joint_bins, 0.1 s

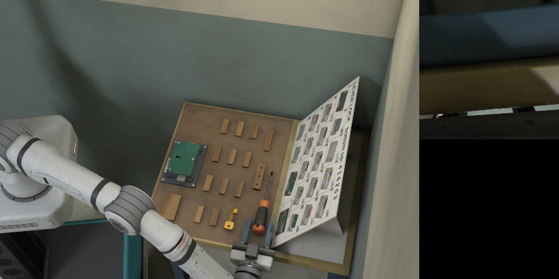R joints 35 82 50 76 101 46, 699 -189 16, 30 95 -5, -95 30 1, 47. Torso joints 516. Base. Camera 645 -918 1544, -4 56 -83, 100 -6 -8

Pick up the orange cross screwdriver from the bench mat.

128 128 127 128 128 128 16 128 128 128 128
